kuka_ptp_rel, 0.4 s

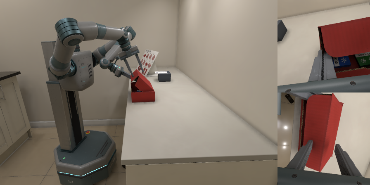R joints 131 37 -108 115 -77 72 -32, 581 -136 1036, 36 11 -93, 89 27 37, 62. L joints 123 -4 -112 128 -112 101 145, 539 -13 953, 83 24 -50, 26 -97 -3, 2. Torso joints 549. Base. Camera 829 -1157 1274, -22 92 -34, 97 22 -2

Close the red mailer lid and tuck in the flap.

R: PTP_REL {A1 -0.43, A2 -0.73, A3 -1.12, A4 -0.92, A5 -0.52, A6 -1.17, A7 -0.39}
R: GRIP(62.1)
L: PTP_REL {A1 -0.05, A2 -0.04, A3 -0.03, A4 0.03, A5 -0.03, A6 0.04, A7 0.08}
L: GRIP(0.0)
